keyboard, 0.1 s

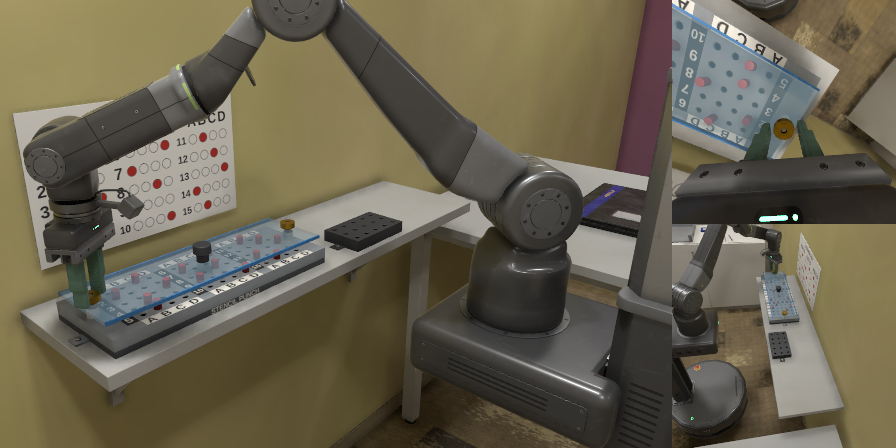R -365 425 811, 0 100 0, -13 0 -99, 38. Base. Camera 498, 0 36 93, 100 -1 0

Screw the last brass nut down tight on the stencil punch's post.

> x22
